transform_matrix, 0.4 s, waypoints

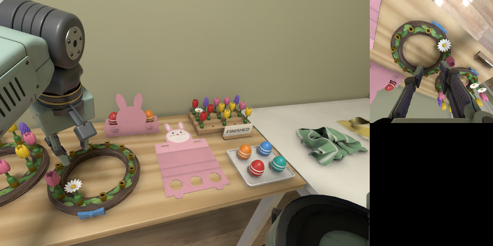R 671 42 158, 26 -1 -97, 2 100 0, 36. Camera 311 132 455, 49 -66 -58, -77 -64 8
matrix: -0.965 0.018 0.262 0.671 0.017 1.000 -0.007 0.042 -0.262 -0.002 -0.965 0.158; gripper: 0.036

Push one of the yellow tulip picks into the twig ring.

matrix: -0.950 0.185 0.251 0.636 0.178 0.983 -0.050 -0.106 -0.256 -0.003 -0.967 0.157
